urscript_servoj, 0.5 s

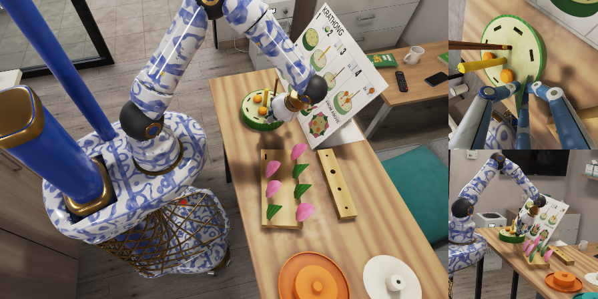R joints -13 41 -47 109 54 74 41, 455 -51 73, -5 48 -88, -24 -86 -45, 4, tips 0 -13 147, 8 5 146, -6 5 146. Torso joints 571. Base. Camera 55 -512 795, 23 49 -84, 88 -48 -4
servoj([-0.2307, 0.7150, -0.8192, 1.9008, 0.9443, 1.2918, 0.7158])
rq_move(248)
set_thumb([0.000, -0.013, 0.147])
set_index([0.008, 0.005, 0.146])
set_middle([-0.006, 0.005, 0.146])
set_torso([0.571])
set_base([0.000, 0.000, 0.0000])

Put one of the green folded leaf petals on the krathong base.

servoj([-0.2314, 0.7126, -0.8204, 1.8997, 0.9422, 1.2938, 0.7182])
rq_move(211)
set_thumb([0.000, -0.023, 0.147])
set_index([0.017, 0.010, 0.146])
set_middle([-0.018, 0.010, 0.147])
